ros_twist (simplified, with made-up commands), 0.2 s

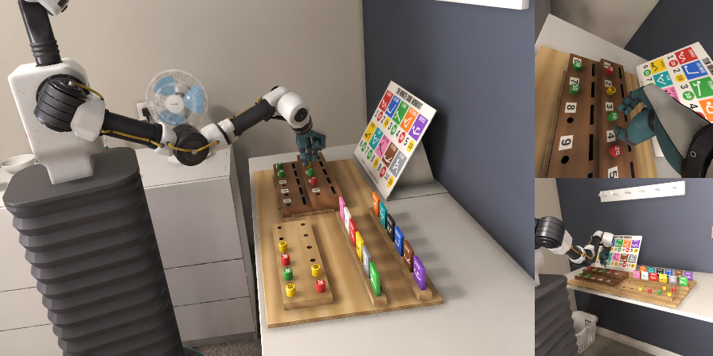R 660 -74 1020, -1 -2 -100, 71 71 -2, 30, tips 15 24 124, 24 69 125, 6 70 125, -10 41 61, -22 40 56. Base. Camera 150 -1377 1574, 25 88 -39, 94 -32 -12

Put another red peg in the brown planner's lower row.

twist: {linear: {x: -0.108, y: -0.179, z: 0.083}, angular: {x: 0.00, y: 0.00, z: 0.00}}
gripper: {position: 0.030}
thumb: {thumb_x: 0.000, thumb_y: 0.000, thumb_z: 0.000}
index: {index_x: 0.000, index_y: 0.000, index_z: 0.000}
middle: {middle_x: 0.000, middle_y: 0.000, middle_z: 0.000}
ring: {ring_x: 0.000, ring_y: 0.000, ring_z: 0.007}
little: {little_x: -0.003, little_y: 0.001, little_z: 0.005}
cmd_vel: {linear: {x: 0.000, y: 0.000}, angular: {z: 0.00}}
